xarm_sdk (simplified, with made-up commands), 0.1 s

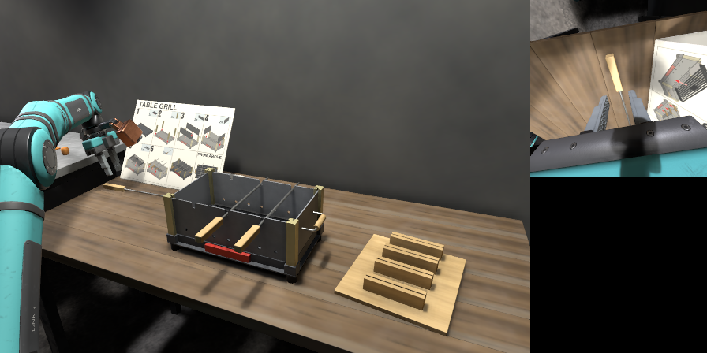R 650 698 76, 11 -27 -96, 93 36 0, 35. Base. Camera 117 -477 546, 68 62 -39, 66 -75 -2
arm.set_servo_cartesian([649.9, 697.7, 76.2, 180.0, 17.0, 111.4])
arm.set_gripper_position(271)
base.move(0.0, 0.0, 0.0)

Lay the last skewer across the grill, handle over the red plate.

arm.set_servo_cartesian([650.0, 697.2, 72.2, 180.0, 17.0, 111.4])
base.move(0.1, 0.1, 0.0)
